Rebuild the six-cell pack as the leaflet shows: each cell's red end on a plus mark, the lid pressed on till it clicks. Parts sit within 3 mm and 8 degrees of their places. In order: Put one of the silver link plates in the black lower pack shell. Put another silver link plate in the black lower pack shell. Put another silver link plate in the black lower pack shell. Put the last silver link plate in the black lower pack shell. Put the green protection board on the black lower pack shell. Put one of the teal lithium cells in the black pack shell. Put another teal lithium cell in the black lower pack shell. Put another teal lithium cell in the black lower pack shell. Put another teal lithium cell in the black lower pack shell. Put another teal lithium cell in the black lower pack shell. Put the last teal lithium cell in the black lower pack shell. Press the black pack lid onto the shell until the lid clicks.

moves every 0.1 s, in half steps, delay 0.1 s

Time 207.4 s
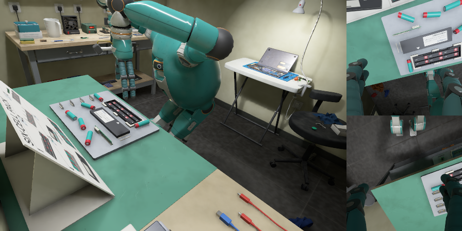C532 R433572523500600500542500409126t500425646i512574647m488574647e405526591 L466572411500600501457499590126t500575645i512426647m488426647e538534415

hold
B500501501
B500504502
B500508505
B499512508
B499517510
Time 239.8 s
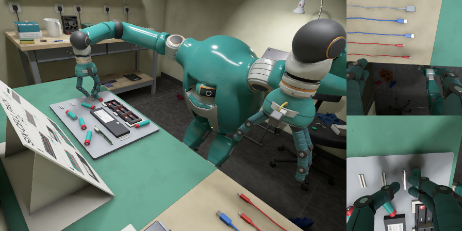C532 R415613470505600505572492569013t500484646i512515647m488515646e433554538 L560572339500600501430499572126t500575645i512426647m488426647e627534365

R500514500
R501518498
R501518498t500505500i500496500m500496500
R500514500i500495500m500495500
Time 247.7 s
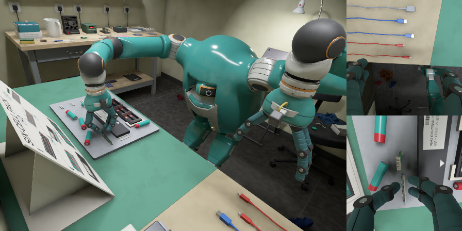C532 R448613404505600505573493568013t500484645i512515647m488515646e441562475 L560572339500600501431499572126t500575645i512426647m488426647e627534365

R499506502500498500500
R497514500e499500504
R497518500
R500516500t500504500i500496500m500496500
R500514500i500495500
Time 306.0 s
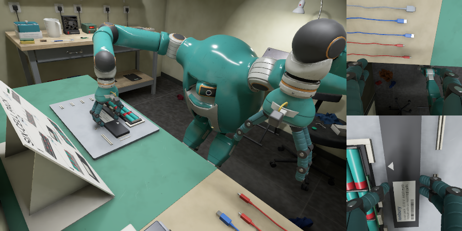C532 R446619427499600499428499431051t500465646i512534647m488534647e432552499 L560572339500600501430499572126t500575645i512426647m488426647e627534366

R500490500
R500478500500496500500t500514497
R500466503500484500500
R502462507500468500500
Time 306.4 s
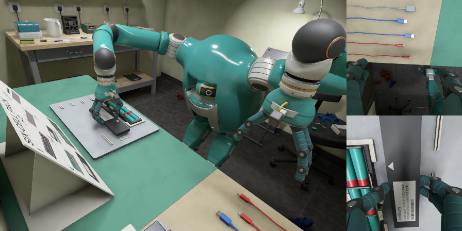C532 R446615427499600499429498429051t500466646i512534647m488534647e432552500 L560572339500600501430499572126t500575645i512426647m488426647e627534366

R505468512500446500500
R508478519499424502500
R508490522497408500500
R509498523497398500500e496500527
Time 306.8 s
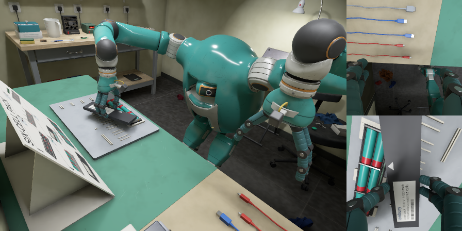C532 R448609430499600498468497405051t500466646i512534647m488534647e432550503 L560572339500600501430499572126t500575645i512426647m488426647e627534366

R509502523497394500500e496502530
R511500522497394497500e497500526
R509500523497394497500
R509500523498394499500
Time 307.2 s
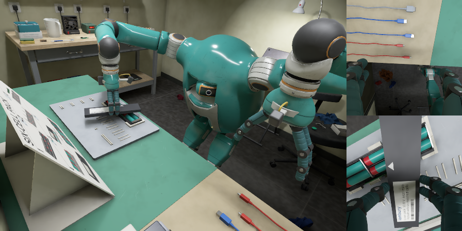C532 R450609435502600496544495410051t500466646i512534647m488534647e431550509 L560572339500600501430499572126t500575645i512426647m488426647e627533366

R509500523498394499500
R509500523500394497500
R509500523500394497500e499502514
R509500523500394497500e500498510
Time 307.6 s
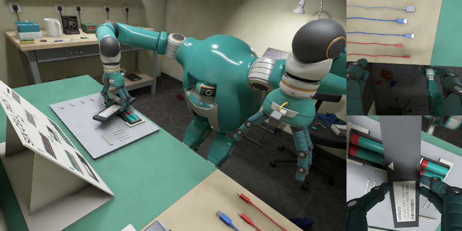C532 R452609440507600498595493469051t500466646i512534647m488534647e431552513 L560572339500600501430499572126t500575645i512426647m488426647e627534366

R509500523500394497500
R511500522501396496500
R509498518500410497500
R507502514501430498500
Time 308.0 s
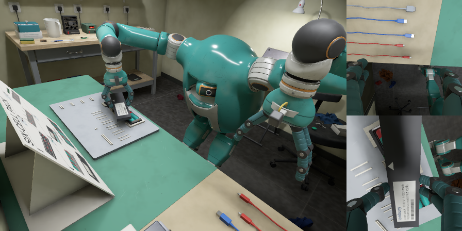C532 R454609445509600504590491543051t500466646i512534647m488534647e430553514 L560572339500600501430499572126t500575645i512426647m488426647e627534366

R504508508503454500500
R502512504500474500500
R500512503500488500500
R500508503
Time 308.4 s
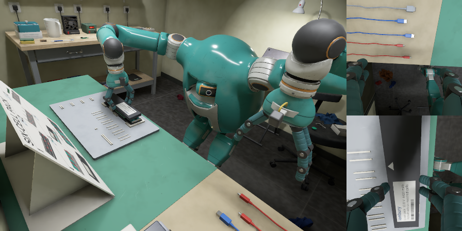C532 R455611447507600507572490568051t500466646i512534647m488534647e430555514 L560572339500600501430499572126t500575645i512426647m488426647e627534366

hold
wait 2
R500502500
R501506498
R501510498501502498500e500496500
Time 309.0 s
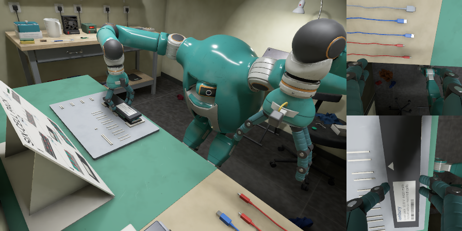C532 R455612447507599507572490569051t500466646i512534647m488534647e430555514 L560572339500600501430499572126t500575645i512426647m488426647e627534366

R500510500
R500506500
R503506503
R505504504497500500500
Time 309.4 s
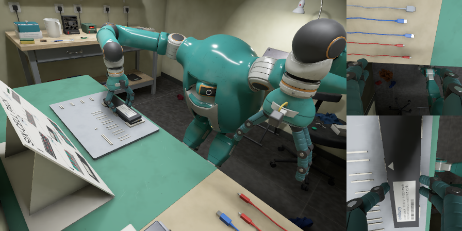C532 R455614447508599508572489568051t500466646i512534647m488534647e430555514 L560572339500600501430499572126t500575645i512426647m488426647e627533366

R502502504495500503500
R503502503492500506500
R502504501492500509500
R500506500494500508500
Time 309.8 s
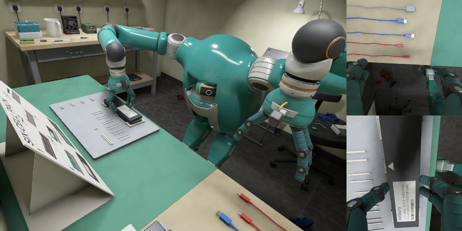C532 R456615447505600504573493569051t500466646i512534647m488534647e430555516 L560572339500600501430499572126t500575645i512426647m488426647e627533366

R500506500
R500506500
hold
R500500500
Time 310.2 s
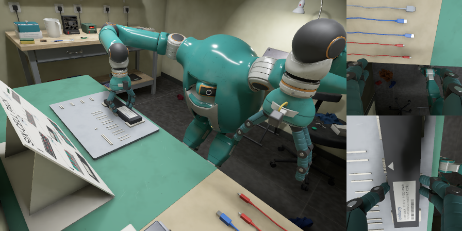C532 R456616447502600501573498569051t500466646i512534647m488534647e430555517 L560572339500600501430499572126t500575645i512426647m488426647e627533366

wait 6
R500502500t500517496i500486497m500486497
R500506500t500526492i500479495m500479495
R500510500t500528491i500477494m500478494
R500514500t500528491m500477494
R500518500
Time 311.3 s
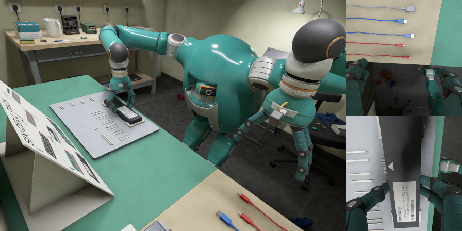C532 R456616447502600501573498569050t500466645i512534647m488534646e430555517 L560572339500600501430499572126t500575645i512426647m488426647e627533366

R500522500
R500524500
R502526501
hold
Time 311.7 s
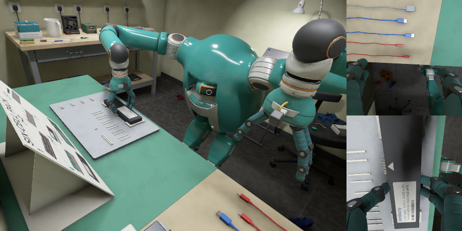C532 R456617447502600501573498569050t500467645i512534646m488534646e430556517 L560572339500600501430499572126t500575645i512426647m488426647e627533366

hold
R500514500
R500506500
R500500500
R500496500
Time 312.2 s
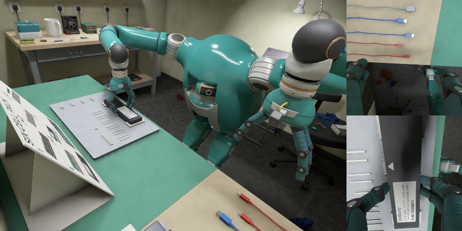C532 R456616447502600501573498569050t500467645i512534646m488534646e430556517 L560572339500600501430499572126t500575645i512426647m488426647e627533366

R500494500
hold
hold
hold
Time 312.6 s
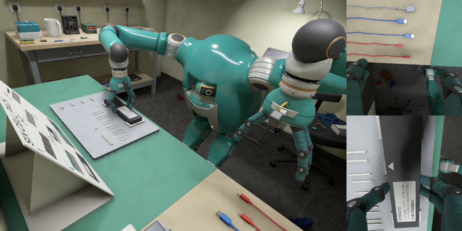C532 R456616447502600501573498569050t500467645i512534646m488534646e430555517 L560572339500600501430499572126t500575645i512426647m488426647e627533366

R501500498t500525492i500479495m500480495
R501502498t500512498i500491499m500491499
Rt500499500i500501500m500501500
R500500500t500498500i500502500m500502500
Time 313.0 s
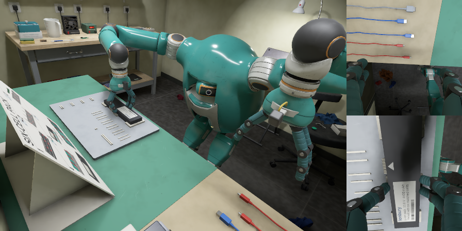C532 R456616447502600501573498569051t500466645i512534647m488534646e430556517 L560572339500600501430499572126t500575645i512426647m488426647e627533366

Rt500497500i500503500m500503500
R500500500t500497500i500503500m500503500
R500492500t500493500i500506500m500506500
R502480501i500505500m500505500
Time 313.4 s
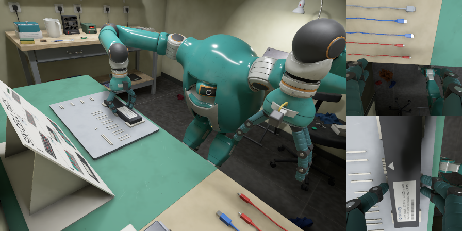C532 R456616447502600501573498569058t500462645i512538647m488538646e430556517 L560572339500600501430499572126t500575645i512426647m488426647e627533366

R503462503
R505446507
R511430512
R519416518
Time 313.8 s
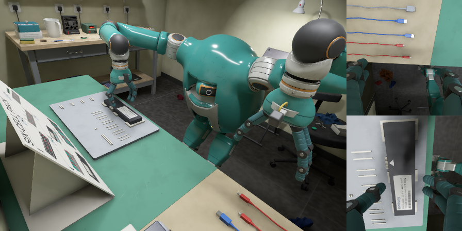C532 R457606448502600501573498569067t500457645i512542647m488542646e430552517 L560572339500600501430499572126t500575645i512426647m488426647e627533366

R527416527e510454513
R530426530
R524444525
R516464515
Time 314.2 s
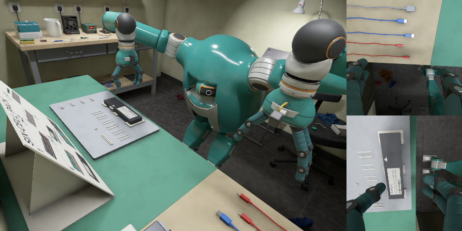C532 R463589454502600501573498569067t500457645i512542647m488542646e432544520 L560572339500600501430499572126t500575645i512426647m488426647e627534366

R508484506
hold
hold
hold
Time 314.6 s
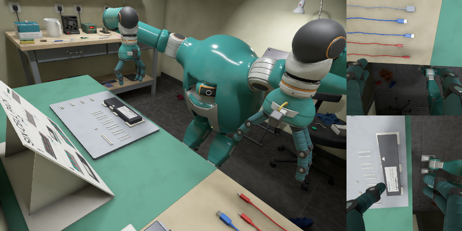C532 R464586455502600501573498569067t500457645i512542647m488542646e433542521 L560572339500600501430499572126t500575645i512426647m488426647e627534366

hold
hold
hold
hold
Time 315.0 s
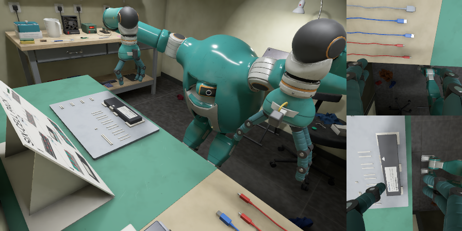C532 R464586455502600501573498569067t500457645i512542647m488542646e433542521 L560572339500600501430499572126t500575645i512426647m488426647e627534366

hold
hold
hold
hold
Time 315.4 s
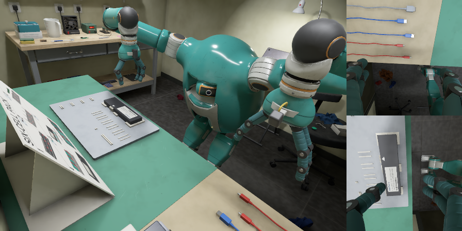C532 R464586455502600501573498569067t500457645i512542647m488542646e433542521 L560572339500600501430499572126t500575645i512426647m488426647e627534366

done
